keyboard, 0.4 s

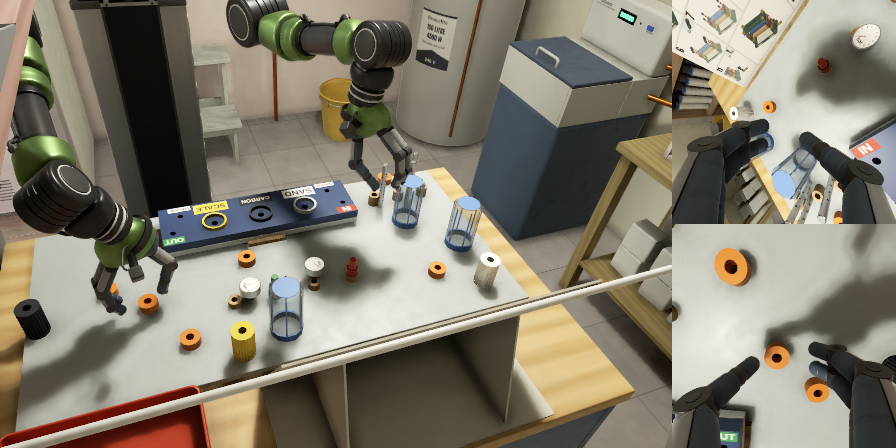R -288 668 568, -1 100 -3, -84 -2 -53, 53, tips 0 -36 145, 12 35 147, -12 35 146. L 119 556 759, 36 84 -41, -75 52 41, 33, tips 0 25 145, 12 -24 146, -12 -24 146. Base. Camera 722, 3 66 75, 100 -5 0

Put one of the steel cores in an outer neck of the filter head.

R> d3 f2 w3 i1 e3 L> d1 r1 w22 k3 q15 j7
